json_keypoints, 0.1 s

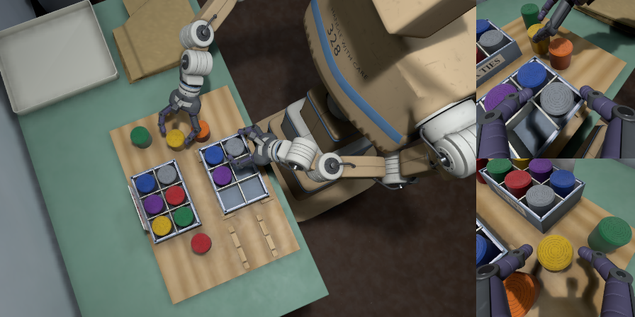R 512 -136 85, 57 42 -71, 59 -81 0, 62, tips 0 -40 146, 0 39 146. L 370 -22 107, 49 -56 -67, -75 -66 0, 65, tips 0 42 146, 0 -40 146. Base. Camera 510 270 1315, -10 -20 -97, -89 45 0
{"right": {"points": [444.3, -186.4, 169.8, 487.9, -102.6, 85.0, 536.8, -169.0, 84.7], "thumb": [0.0, -39.8, 145.8], "index": [0.0, 39.2, 146.5]}, "left": {"points": [311.4, 45.7, 187.1, 337.8, -49.5, 106.9, 401.6, 6.0, 106.7], "thumb": [0.0, 41.6, 146.1], "index": [0.0, -39.6, 146.3]}, "base": [0.0, 0.0, 0.000]}

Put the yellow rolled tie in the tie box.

{"right": {"points": [446.1, -185.1, 158.1, 492.4, -104.9, 73.4, 536.3, -164.6, 73.1], "thumb": [0.0, -34.8, 145.8], "index": [0.0, 34.2, 146.5]}, "left": {"points": [312.1, 45.4, 191.8, 338.5, -49.8, 111.6, 402.3, 5.6, 111.3], "thumb": [0.0, 40.6, 146.2], "index": [0.0, -40.0, 146.3]}, "base": [0.0, -0.2, 0.000]}
